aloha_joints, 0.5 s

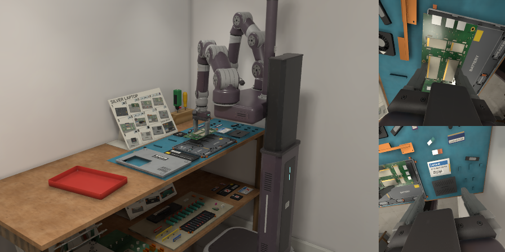R joints 18 19 21 129 0 11 -17, 313 -270 198, 0 0 -100, 0 -100 0, 94. L joints -37 53 19 97 -2 11 -52, 362 -38 64, 1 0 -100, -100 1 -1, 69. Torso joints 812. Base. Camera -928 1764 785, 58 -76 -30, -80 -61 0
[-0.646, 0.921, 0.327, 1.698, -0.031, 0.186, -0.903, 0.73, 0.306, 0.330, 0.373, 2.251, -0.003, 0.188, -0.303, 1.00, 0.812, 0.000, 0.000, 0.000]

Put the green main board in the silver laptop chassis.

[-0.672, 0.995, 0.340, 1.643, 0.000, 0.154, -0.908, 0.63, 0.306, 0.330, 0.374, 2.251, 0.001, 0.187, -0.307, 1.00, 0.812, 0.000, 0.000, 0.000]
